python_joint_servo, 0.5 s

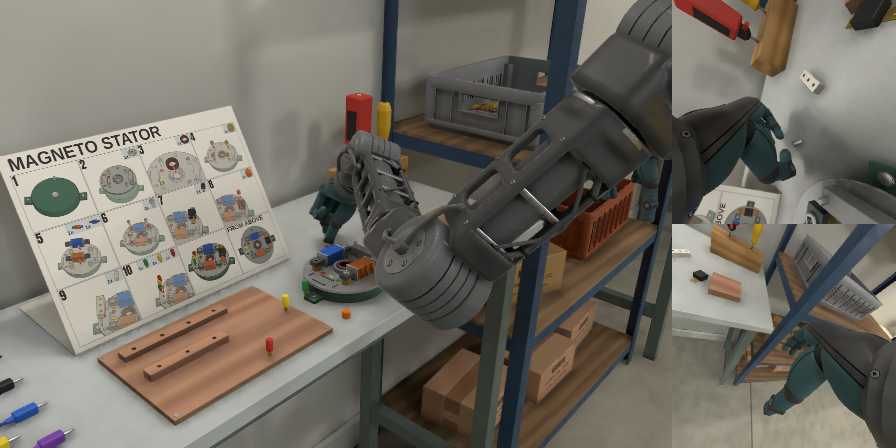R joints 82 30 -107 131 35 -89 107, 384 -30 109, 0 0 -100, 100 0 0, 86, tips 15 -4 125, 24 97 125, 6 98 125, -10 40 66. L joints 7 42 -9 96 19 -60 -3, 562 465 19, 6 42 -90, -98 18 2, 10, tips 17 -29 106, 18 -64 108, 7 -44 74, -10 -40 66. Torso joints 407. Base. Camera -473 733 529, 88 -25 -41, -27 -96 1
right.servo_j([1.433, 0.530, -1.866, 2.284, 0.611, -1.551, 1.869])
right.gripper.move(0.086)
right.move_thumb(0.015, -0.004, 0.125)
right.move_index(0.024, 0.097, 0.125)
right.move_middle(0.006, 0.098, 0.125)
right.move_ring(-0.010, 0.040, 0.066)
left.servo_j([0.126, 0.725, -0.152, 1.681, 0.327, -1.042, -0.052])
left.gripper.move(0.010)
left.move_thumb(0.017, -0.029, 0.106)
left.move_index(0.018, -0.064, 0.108)
left.move_middle(0.007, -0.044, 0.074)
left.move_ring(-0.010, -0.040, 0.066)
torso.move(0.407)
base.move(0.000, 0.000, 0.000)

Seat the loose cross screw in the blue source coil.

right.move_thumb(0.015, -0.004, 0.124)
left.servo_j([0.199, 0.808, -0.124, 1.512, 0.927, -1.012, -0.449])
left.move_thumb(0.017, -0.028, 0.106)
left.move_index(0.017, -0.065, 0.108)
left.move_middle(0.007, -0.044, 0.073)
